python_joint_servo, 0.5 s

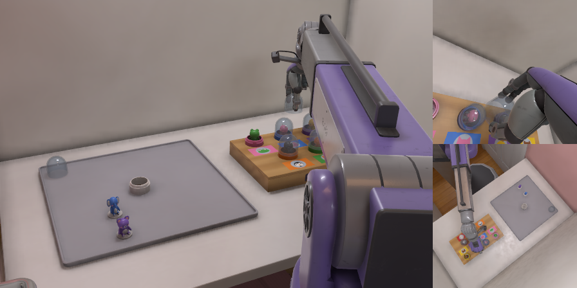R joints 82 90 240 4 -54 -6, 186 -818 144, 0 1 -100, 22 -97 -1, 42, tips 15 14 122, 24 71 123, 6 72 123, -8 29 64, -17 31 57. Torso joints 641. Base. Camera 151 422 605, 18 -88 -43, -98 -20 0
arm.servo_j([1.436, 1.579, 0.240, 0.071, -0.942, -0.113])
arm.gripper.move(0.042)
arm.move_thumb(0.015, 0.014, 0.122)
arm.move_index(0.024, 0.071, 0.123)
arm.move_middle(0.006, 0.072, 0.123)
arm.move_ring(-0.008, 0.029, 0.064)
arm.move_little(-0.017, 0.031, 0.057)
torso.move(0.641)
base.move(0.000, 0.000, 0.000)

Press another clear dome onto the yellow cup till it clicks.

arm.servo_j([1.558, 1.577, 0.298, 0.053, -0.934, -0.086])
arm.gripper.move(0.027)
arm.move_thumb(0.016, 0.024, 0.120)
arm.move_index(0.023, 0.064, 0.122)
arm.move_middle(0.006, 0.066, 0.121)
arm.move_ring(-0.008, 0.029, 0.063)
